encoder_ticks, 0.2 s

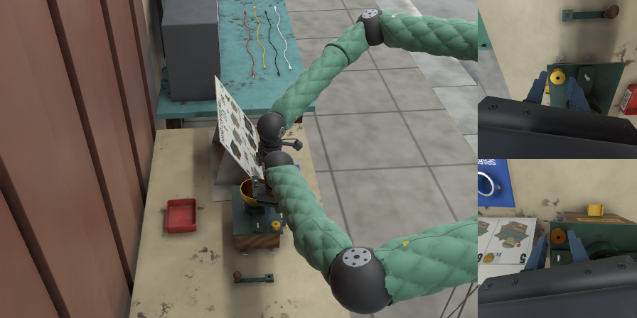R joints 76 48 -98 98 -103 73 -150, 780 -271 145, 1 0 -100, -39 92 0, 36. L joints 77 18 -100 90 -104 76 157, 756 -88 145, 1 0 -100, 99 -14 1, 36. Torso joints 844. Camera 748 927 1220, 8 -77 -64, -100 -9 -3
2915,2595,930,3160,876,2875,339,36,2926,2248,907,3072,869,2912,3839,36,844

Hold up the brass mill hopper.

2918,2614,945,3183,857,2885,504,36,2949,2254,909,3104,852,2924,3850,36,844
